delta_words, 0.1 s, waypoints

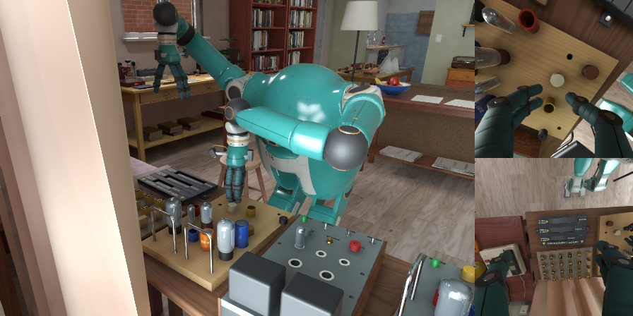R -218 199 1118, 0 100 0, 75 0 -66, 126, tips 0 -75 146, 12 74 147, -12 74 147. L 3 441 863, 0 100 -5, 26 5 96, 35, tips 0 27 146, 12 -25 147, -12 -25 147. Base. Camera 520, 0 36 93, 100 -1 0

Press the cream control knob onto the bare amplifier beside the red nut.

R right 0 tipaway 0 L left 10 down 17 away 10 cw 11 open 1t500500500i500500500m500500500 B500500500
